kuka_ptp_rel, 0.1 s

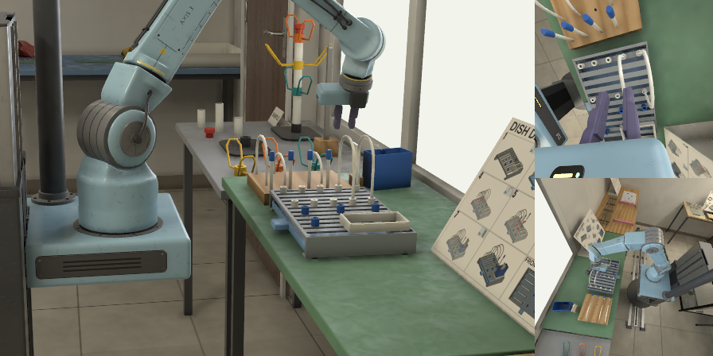R joints -30 32 -27 99 24 66 55, 561 167 183, 1 34 -94, 100 -3 0, 21. Torso joints 480. Base. Camera -33 -1624 538, 22 94 -25, 98 -22 2

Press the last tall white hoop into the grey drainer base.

PTP_REL {A1 -2.19, A2 -0.42, A3 -0.07, A4 0.00, A5 -0.65, A6 -0.14, A7 2.18}
